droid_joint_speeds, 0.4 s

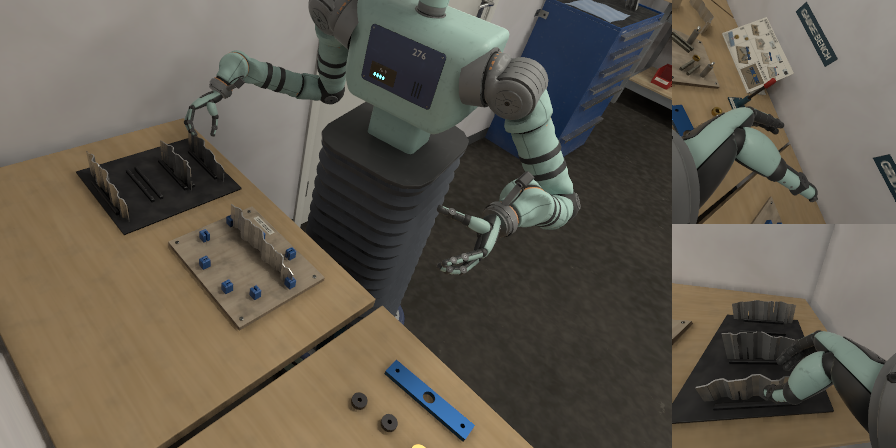R joints -26 6 40 125 -151 79 171, 255 -432 89, 35 45 -82, 78 -62 -1, 33, tips 13 16 105, 18 62 105, 4 62 105. L joints -15 38 16 138 59 -47 125, 400 302 323, 64 -76 8, -72 -57 39, 81, tips 13 10 103, 18 -89 104, 3 -89 105. Torso joints 374. Base. Camera 1024 418 854, -66 -34 -68, -58 80 17

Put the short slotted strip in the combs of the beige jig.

[0.01, -0.03, -0.02, -0.03, -0.02, -0.03, -0.01, 0.71, 0.000, 0.020, -0.003, 0.001, -0.015, 0.000, 0.000, -0.015, 0.000, 0.00, 0.00, 0.00, 0.00, 0.00, 0.00, 0.00, 0.00, 0.000, 0.000, 0.000, 0.000, 0.000, 0.000, 0.000, 0.000, 0.000, 0.000, 0.000, 0.000, 0.000]
